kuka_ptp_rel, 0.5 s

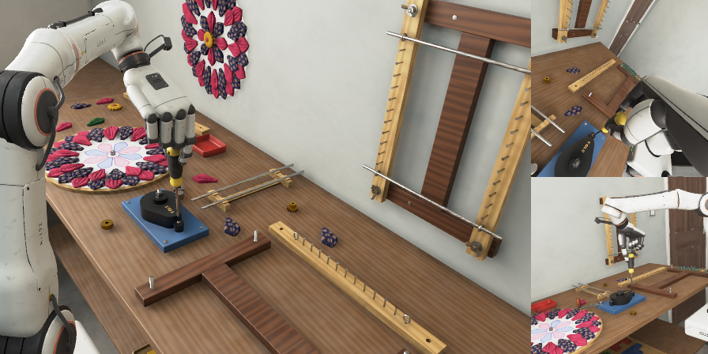R joints -46 9 84 -88 141 69, 461 225 1031, 3 -3 -100, 13 -99 4, 12, tips 24 43 176, 22 89 178, 9 64 89, -14 62 79, -31 59 72. Torso joints 335. Base. Camera -7 -596 1524, 58 64 -50, 76 -64 5

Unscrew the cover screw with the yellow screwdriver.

PTP_REL {A1 -1.77, A2 -8.93, A3 11.37, A4 10.40, A5 -23.62, A6 -0.21}
GRIP(0.0)
